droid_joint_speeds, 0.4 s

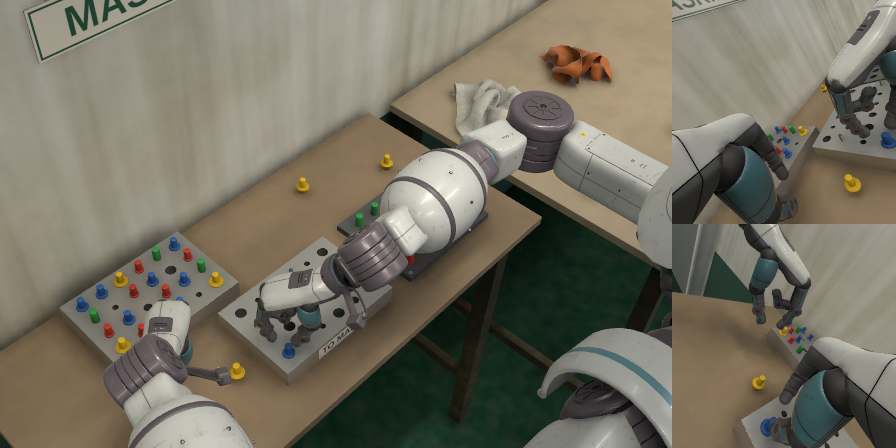R joints 127 -4 -88 100 53 -73 68, 596 399 911, 7 7 -99, 75 65 10, 10, tips 21 36 153, 23 80 155, 9 55 92. L joints 77 101 -43 105 125 -41 -36, 648 567 945, 20 -12 -97, -84 49 -23, 11, tips 21 -36 153, 23 -80 155, 9 -54 93. Torso joints 284. Base. Camera -91 840 2031, 54 -43 -72, -61 -79 1

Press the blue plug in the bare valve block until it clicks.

[-0.06, -0.02, -0.05, -0.04, -0.12, 0.05, 0.02, 0.91, 0.000, 0.000, 0.000, 0.000, 0.000, 0.000, 0.000, 0.000, 0.000, 0.00, -0.01, 0.00, -0.01, 0.00, 0.00, 0.00, 0.91, 0.000, 0.000, 0.000, 0.000, 0.000, 0.000, 0.000, 0.000, 0.000, 0.000, 0.000, 0.000, 0.000]
